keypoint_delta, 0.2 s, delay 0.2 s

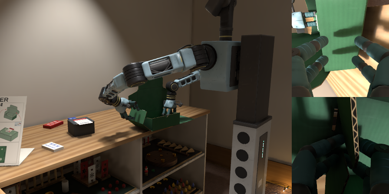R 152 455 1630, -8 99 -8, -64 -12 -76, 0, tips 18 0 127, 19 15 130, -19 7 127, -19 -9 126. L -70 361 1445, 63 57 53, -43 82 -37, 39, tips 19 29 130, 19 -26 130, -19 -29 131, -19 28 131. Base. Camera 1230, 0 18 98, 100 0 0

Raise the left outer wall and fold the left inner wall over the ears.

R499503501502501499502501499t500507496i500490497m500492496r500506498 L496508496501502502507480507t500504501i500493501m500496500r500505500
